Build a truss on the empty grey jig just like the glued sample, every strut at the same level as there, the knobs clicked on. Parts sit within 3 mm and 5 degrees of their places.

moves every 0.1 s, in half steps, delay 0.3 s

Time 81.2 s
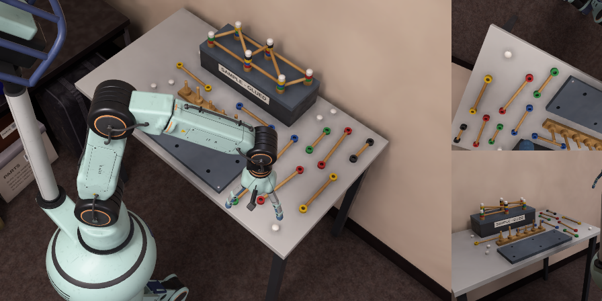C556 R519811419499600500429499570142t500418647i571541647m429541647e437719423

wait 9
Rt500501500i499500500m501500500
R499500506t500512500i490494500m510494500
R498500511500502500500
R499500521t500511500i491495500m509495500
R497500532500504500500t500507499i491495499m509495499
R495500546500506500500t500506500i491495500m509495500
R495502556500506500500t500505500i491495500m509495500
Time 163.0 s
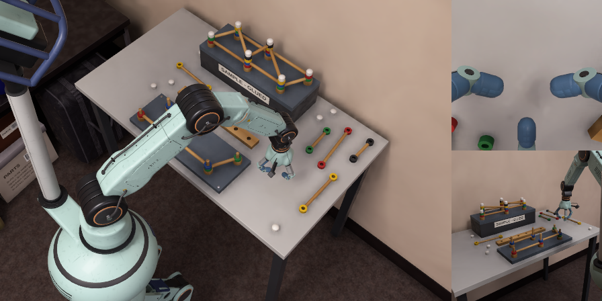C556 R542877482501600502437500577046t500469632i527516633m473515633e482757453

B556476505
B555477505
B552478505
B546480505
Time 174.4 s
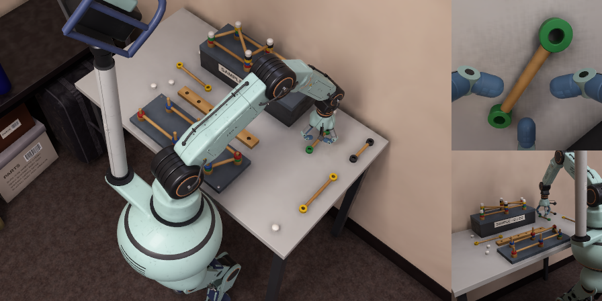C556 R582887523499600500424499565045t500469633i526516632m473515632e530765486

R498516501500498500500t500510500i490494500m510494500
R498530501
R498530501t500512500i490494500m510494500
R498518501t500510500i490494500m511494500
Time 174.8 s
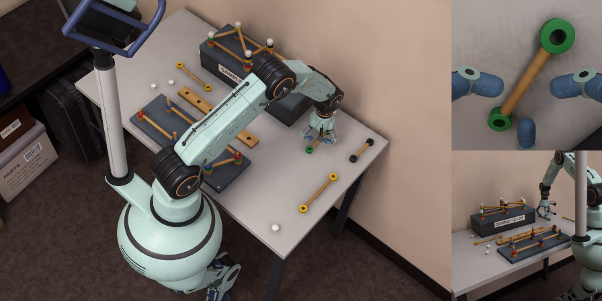C556 R582888522499600500424500565045t500469633i526516632m473515632e530765487

R499510498t500508500i491494500m509495500
Rt500508500i496497500m505498500
Rt500498499i498498499m501499499
R500504500t500505494i491493492m509493492
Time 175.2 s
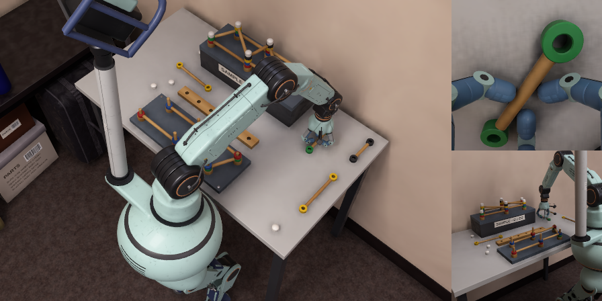C556 R581893523499600500424500565020t500482633i516509633m484509633e532769488

R500502500t500512489i482488483m518487483
R500490500t500518486i477485476m523485476
R497474500i481487480m519487480
R492450499t500519487i482487481m519487481
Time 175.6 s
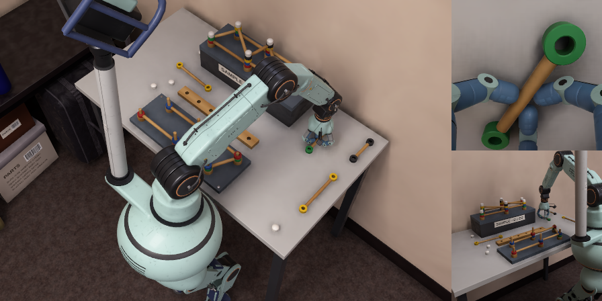C556 R581894523499600500424500565013t500483632i511508632m489508632e532769488

R484428499t500518488
R468416497500502500500
R450410498500506500500
R432422497498508501500
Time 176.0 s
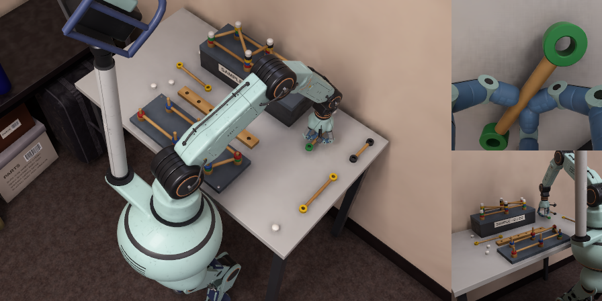C556 R581888523500600500424500565006t500485631i506506629m494506629e530764487

R418440497498508501500
R403462498500508503500
R396484502500508503500
R394496503498510501500
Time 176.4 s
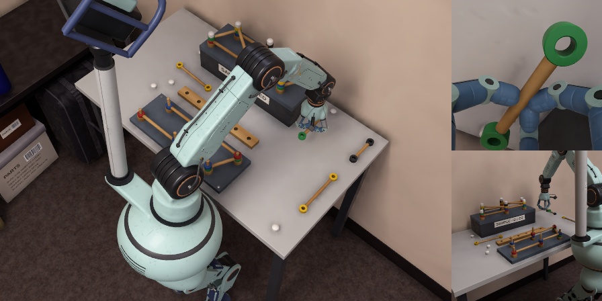C556 R570870522500600500426500567005t500485631i506506629m494506630e519748483

R395500504498510501500
R395500507501510502500
R393500508501510502500
R397500510500510503500
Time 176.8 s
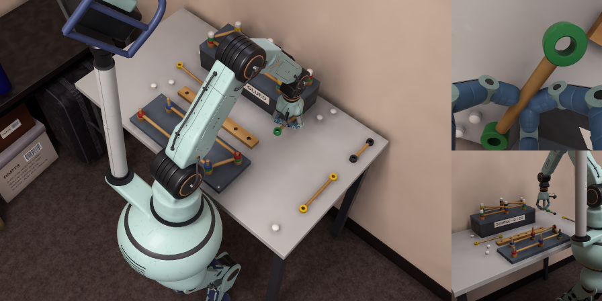C556 R548864521500600500431501572005t500485631i506506629m494506630e506737480

R395502514500510503500
R397500516500508503500
R398500518500508500500
R399500519500510500500
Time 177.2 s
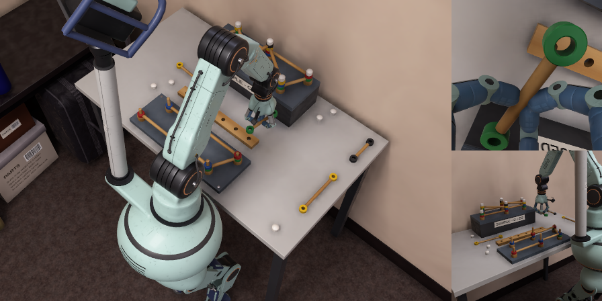C556 R525864522500600500437500578005t500485631i506506629m494506630e495732480

R397502523500510503500
R399500526500510503500
R402500527501508502500
R399500529501508502500
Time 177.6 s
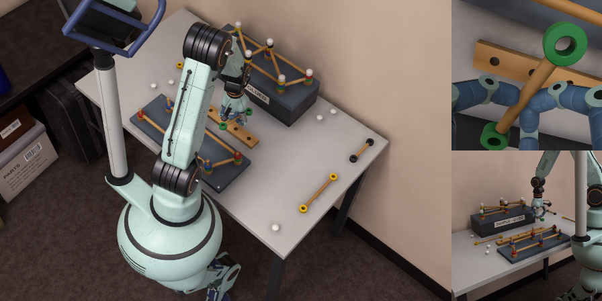C556 R502864525501600499442501582005t500485631i506506629m494506630e486729481

R397500530500510503500
R400500534500510503500
R401502538501510502500
R402502540501510502500
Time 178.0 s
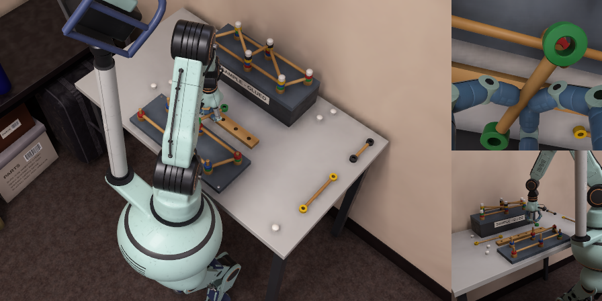C556 R480864531501600499448501586005t500485631i506506629m494506630e477729484

R402500540500508503500m519486479
R404500543500508503500
R410500544501508502500
R421500538501508502500
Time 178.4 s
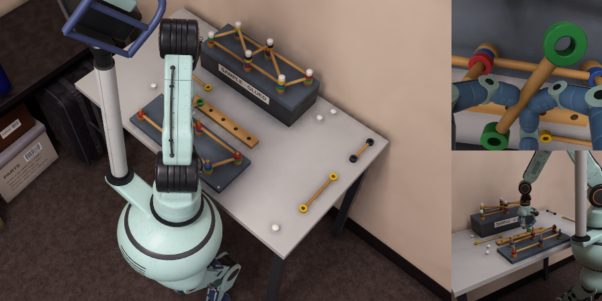C556 R458864538501600499455501589005t500485631i506506629m494506630e467731489

R433502534501506502500
R449512526501504502500
R465522519501504502500
R481522512
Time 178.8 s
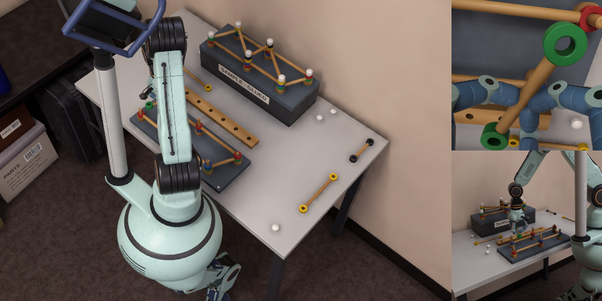C556 R438864546501600499461501592005t500485631i506506629m494506630e458735495

R492518506
R497510502
R500504500
hold
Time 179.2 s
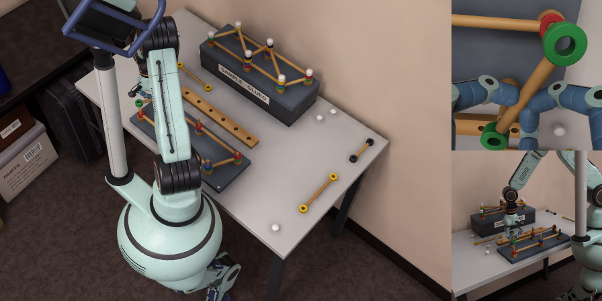C556 R430868551501600499464501593005t500485631i506506629m494506630e453739500

hold
R500504500497500500500
R502510499496500498500
R502516499
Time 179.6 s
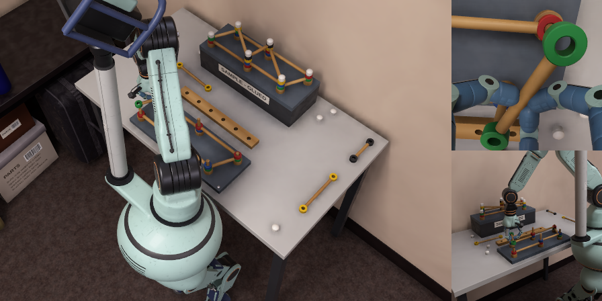C556 R430869551501600500463501593005t500485631i506506629m494506630e453740500

R500520500
R500522500
R500524500
R500528500
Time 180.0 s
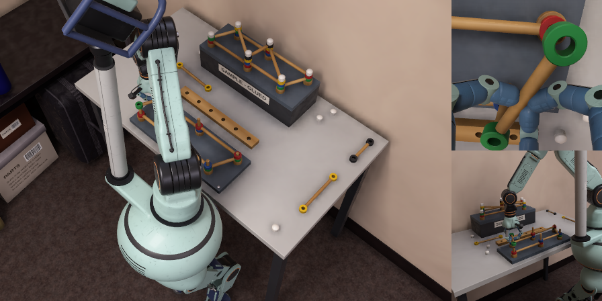C556 R430871551501600498463502593005t500485631i506506629m494506630e452741502

R500530500
R500522500
R500516500
R500508500
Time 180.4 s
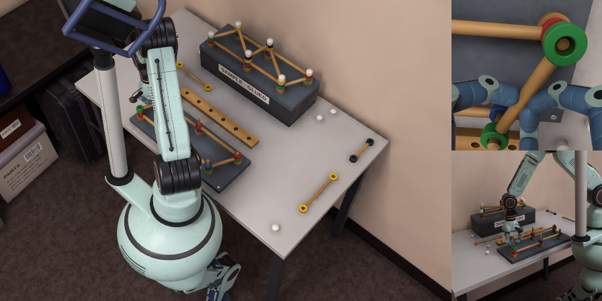C556 R430877551501600498463503593005t500485631i506506629m494506630e451745505

hold
hold
R500498500t500513491i485489486m515489484
Rt500505497i494496496m506496495
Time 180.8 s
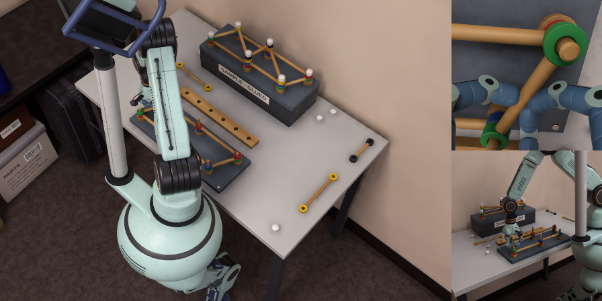C556 R430881551501600498463502593005t500485631i506506629m494506630e451747507

R500498500t500499500i501500500m499500500
R500498500t500497500i503501500m497501500
R500494500t500495499i505502500m496502500
R501486502t500484501i518509502m481509501
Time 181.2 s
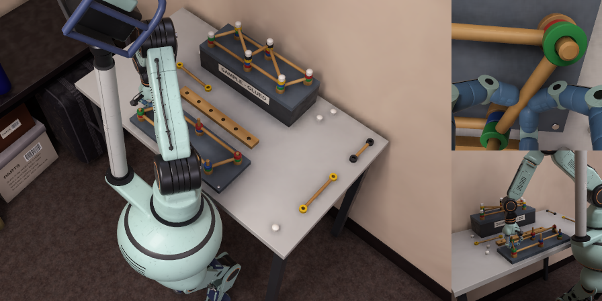C556 R430881551501600498463502593006t500484631i506506630m494506630e451747507

R502474509499504498500t500483502i520509502m479510502
R503466520500510500500t500490502i515507502m484507502
R506470538500520500500t500499500m493503501
R512482556500530500500i502500501
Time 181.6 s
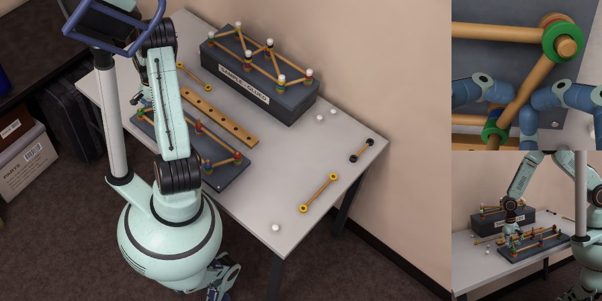C556 R430879551501600498463502593018t500478632i511509630m489509630e451746506

R521492577500542500500
R528500592501550502500
R536506593503552500500
R543510593503556500500
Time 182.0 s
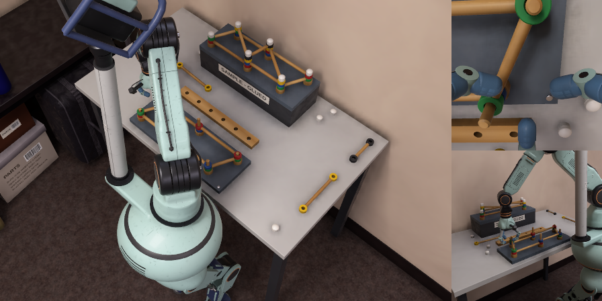C556 R431873559501600498477503597046t500468633i526516632m473516632e452746506

R550516592503556500500
R558524589502556499500
R562530581502554499500
R563534573504550499500
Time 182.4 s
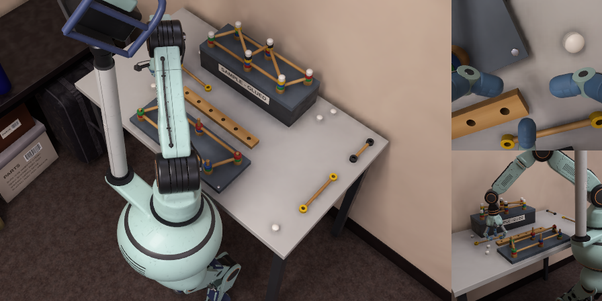C556 R438874579500600498518502598046t500469633i526515633m473516632e456756515

R559536561504544499500
R549536548502536499500
R534532532502524499500
R519526518502514499500
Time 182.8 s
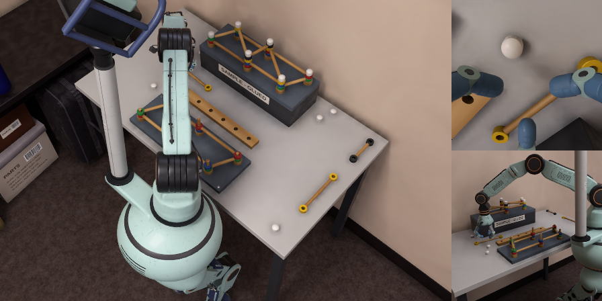C556 R451880598500600498556502583046t500469633i526515633m473516632e461773525

R509516508
R504510502
R500504500
hold
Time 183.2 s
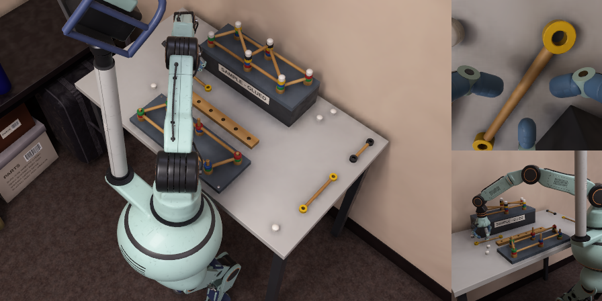C556 R459887606500600498571501570046t500469633i526515633m473516632e465785529

hold
hold
R500514500t500510500i490494500m510494500
R500528500503500500500t500511500
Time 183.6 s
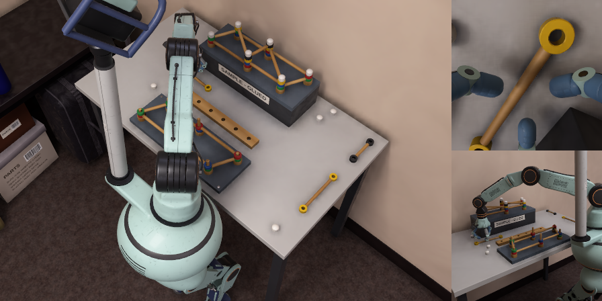C556 R459888606500600499572501570046t500469633i526515633m473516632e465786529

R500528500t500511500i489494500m510494500
R500520500t500510500i489494500m510494500
R500512500t500508500i495497500m509494500
R500504500t500508500i495497500m504497500
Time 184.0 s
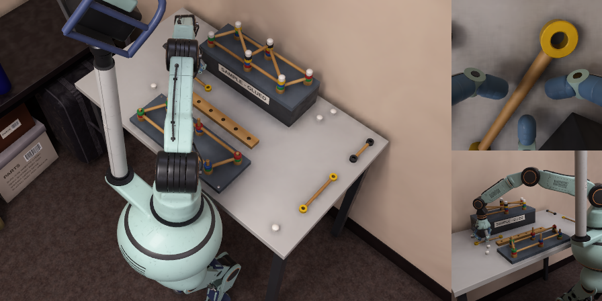C556 R459891606500600500572500570032t500476633i520512633m479512633e465787529

Rt500495499i500499499m505497499
Rt500505495i489493492m509494492
Rt500512489i481488482m518488483
R500496500t500520486i476486476m522486477
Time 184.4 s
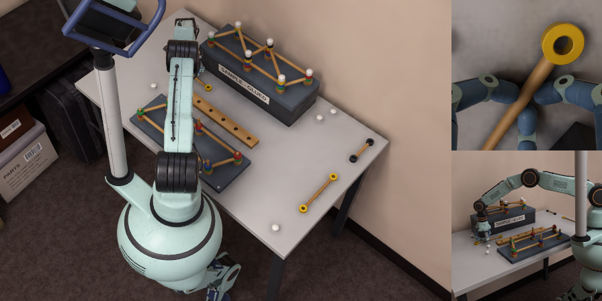C556 R459893606500600500572500570014t500484634i513508634m488508633e465789530

R500490500t500518487i482487481m518488482
R499480498t500519487i481487481m518487482
R498472494
R497460482498504501500
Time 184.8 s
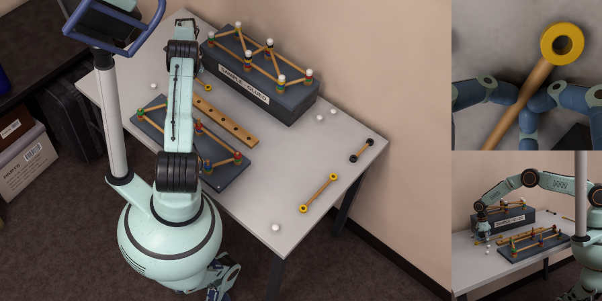C556 R459893606500600500572500570006t500484631i506506629m494506629e465789530

R494450472498508501500
R490444454500512500500
R488444438499514498500
R483446422497518500500
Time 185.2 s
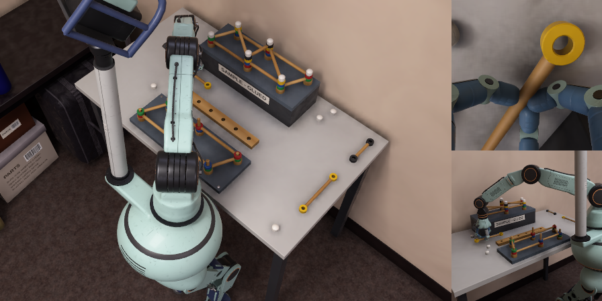C556 R459887604500600500572500569005t500485631i506506630m494506630e465782528

R481452412498522501500
R480458407498524501500
R480464402497526500500t500517488i482487481
R480470402497524500500
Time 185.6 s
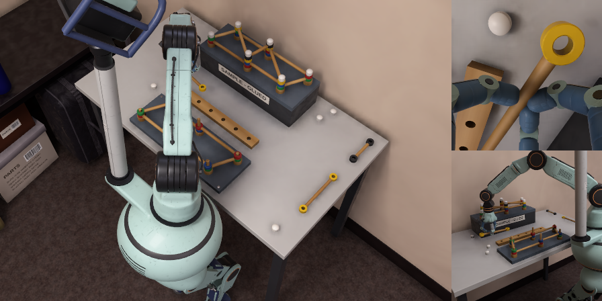C556 R456875591500600500580500561005t500485631i506506630m494506630e465763520

R479474403497524500500
R478480406497524500500
R481486409498524501500m517487482
R484492419498520501500
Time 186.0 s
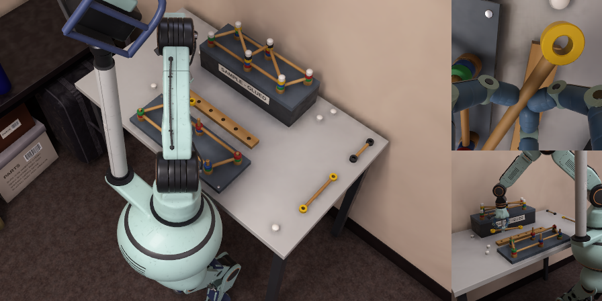C556 R452867570500600501589500545005t500485631i506506630m494506630e464745507

R486496435497516500500
R488500448497512500500
R492504463498510501500
R495510481
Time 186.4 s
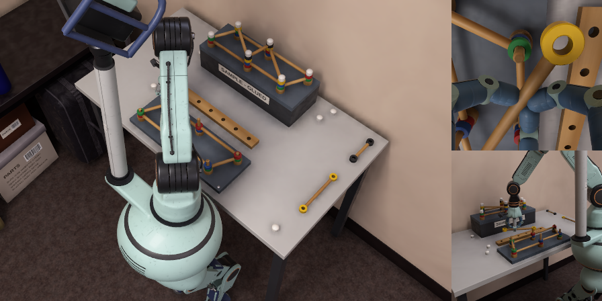C556 R449864550500600501596500529005t500485631i506506630m494506630e463735495

R497514492
R500510497
R500504500
hold
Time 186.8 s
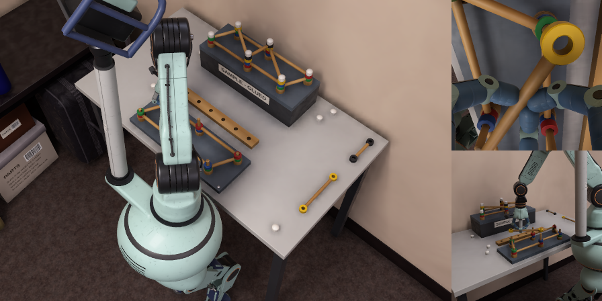C556 R447864541500600500598500521005t500485631i506506630m494506630e463732492

hold
R500504500500504500500
R501510502501504502500
R501516502500502503500
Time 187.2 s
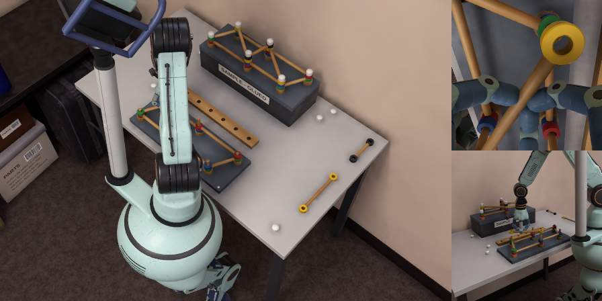C556 R447866541500600500598500522005t500485631i506506630m494506630e462733492

R500520500
R500522500
R500524500
R500526500
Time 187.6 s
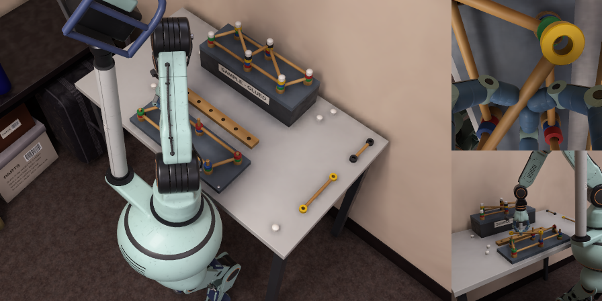C556 R447869541498600499598502519005t500485631i506506630m494506630e462734494

R500530500
R500524500
R500516500
R500508500
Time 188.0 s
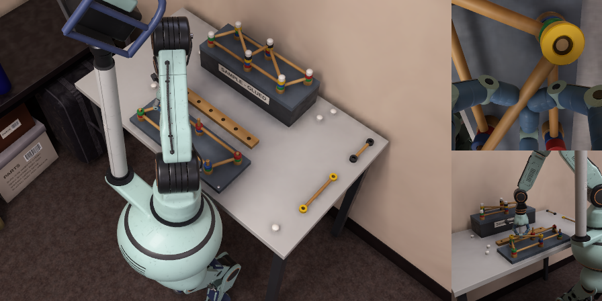C556 R447874541499600499598502520005t500485631i506506630m494506630e462737498

hold
hold
R500498500i483488482m517488483
Rt500510494i491492489m509492490
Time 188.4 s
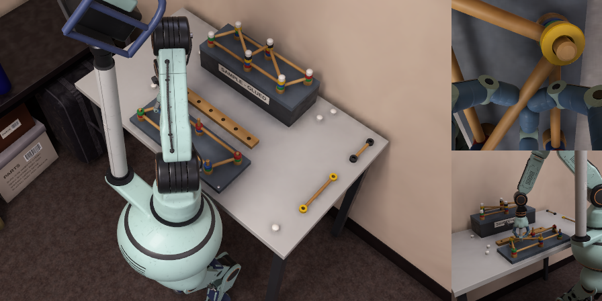C556 R447877541498600499598502520005t500485631i506506630m494506630e462739500

R500498500t500497499i507502499m493501499
R500498500t500486501i520509502m481508502
R500492500t500484502i522510504m478510504
R502486499t500486502i520509504m480509504
R508470497500498500500t500495501i508504502m491505502
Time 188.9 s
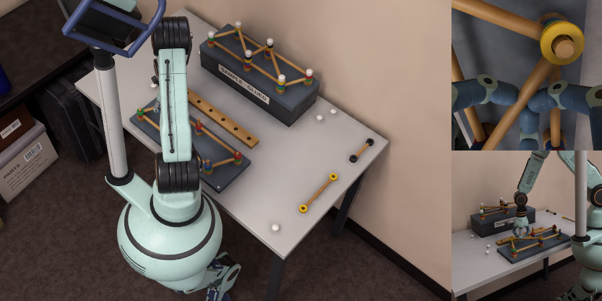C556 R447877541499600499598502520009t500482631i507507629m493507628e462739500

R515456493500492500500i502501500m498501500
R530448490500484500500m501500500
R545446483500478500500
R563456480497470500500t500501499
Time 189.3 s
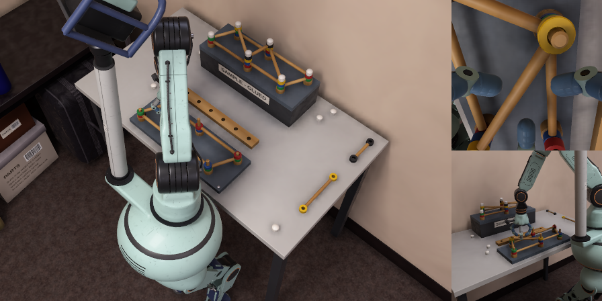C556 R448872541499600500598502521048t500468633i528516633m472516633e462736497

R576468477497462500500
R589480475497456500500
R596492474498452497500
R601498478498448497500
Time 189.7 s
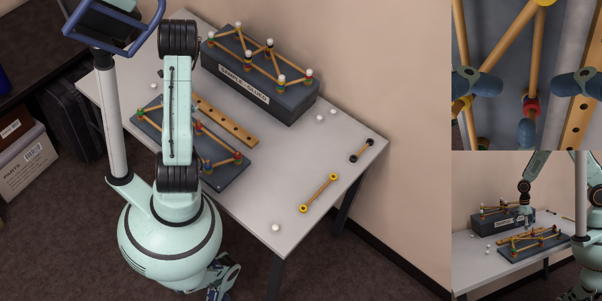C556 R459861537498600499592502540047t500469633i527516633m473516633e468730488

R601500481496448498500
R602500482498448497500
R602502485498448497500
R601500491498450497500
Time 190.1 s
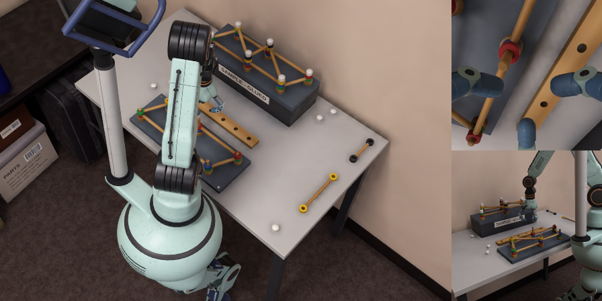C556 R481860532499600497571503571046t500469632i527516633m473516633e476727482

R601500494498450497500
R603500497499448496500
R601502501499448496500
R598502503499448496500
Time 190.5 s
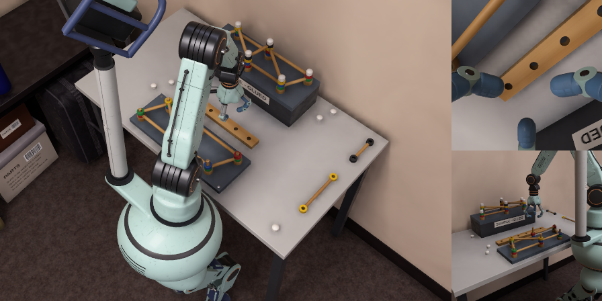C556 R503859530501600496538503592046t500469632i527516633m473516633e484728481

R600500506499448496500
R603500510499448496500
R601502514499448496500
R599502518499448496500
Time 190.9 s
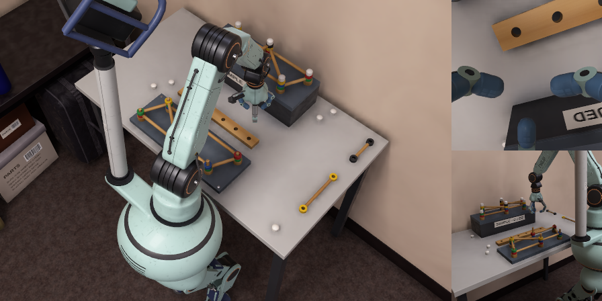C556 R525860530503600497499503600046t500469632i527516633m473516633e492732482

R599500520499450496500
R598500523500448497500
R598500526500448497500
R600500529502448496500
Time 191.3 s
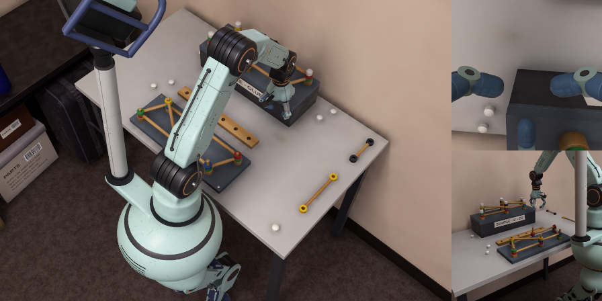C556 R548860534506600498461504592046t500469632i527516633m473516633e502738484

R598502533502450496500
R598508536502450496500
R595518538502450496500
R588540539502454496500
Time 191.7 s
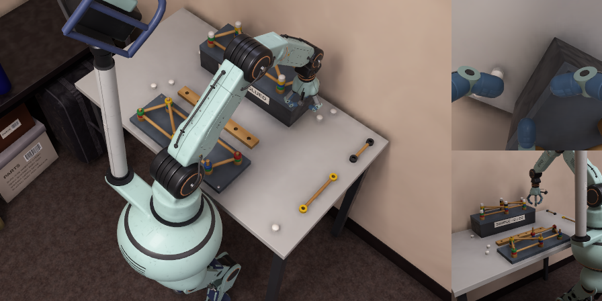C556 R570860540507600502428504570046t500469632i527516633m473516633e513747488

R578562536502460496500
R564580531503466498500
R549586525503474498500
R532578519502484499500
